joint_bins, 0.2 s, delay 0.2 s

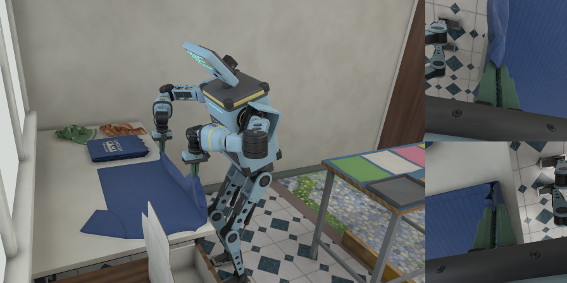R joints 95 58 -95 128 73 -81 -18, 362 -241 882, 0 0 -100, -100 1 0, 4. L joints 125 62 -110 133 91 -80 -20, 355 257 980, 0 0 -100, 100 0 0, 4. Torso joints 461. Base. Camera 889 1541 1769, -40 -82 -40, -91 41 6

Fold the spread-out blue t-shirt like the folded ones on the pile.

129 125 129 122 133 127 124 12 126 123 129 117 133 127 121 12 128 128 128 128
